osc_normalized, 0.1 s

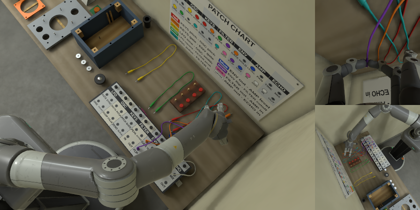R 691 -434 41, 36 -15 -92, 55 83 8, 3, tips 0 -16 158, 30 108 170, 0 11 161, -30 97 176. Base. Camera 311 -425 1184, 23 22 -95, 66 -75 -2

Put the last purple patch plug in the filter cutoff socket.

[-0.029, 0.035, 0.109, -0.020, 0.015, 0.021, 1.00, 0.000, 0.009, -0.006, 0.000, 0.000, 0.000, 0.000, -0.013, -0.009, 0.000, 0.000, 0.000, 0.000, 0.000, 0.000]
